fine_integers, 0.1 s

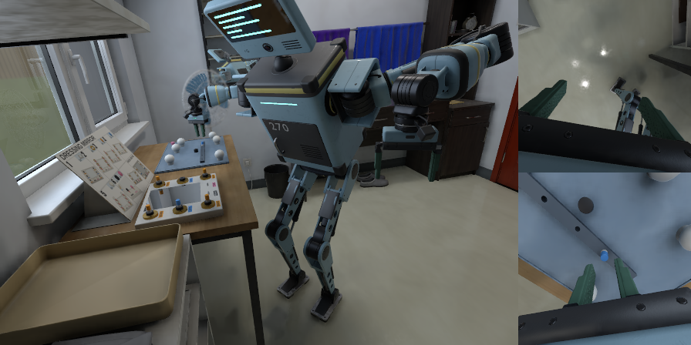R 52 -725 88, -2 -2 -100, 37 -93 1, 30. L 237 460 172, -1 1 -100, 41 -91 -1, 110. Base. Camera 927 646 474, -64 -66 -39, -69 72 -9
5223,-72523,8786,30738,5836,-334,3044,23723,46013,17171,-30638,-6602,137,11000,0,0,0

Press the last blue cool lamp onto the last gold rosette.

5281,-72480,8848,30750,5774,-329,3044,23722,46008,17171,-30632,-6598,135,11000,-7,-2,0
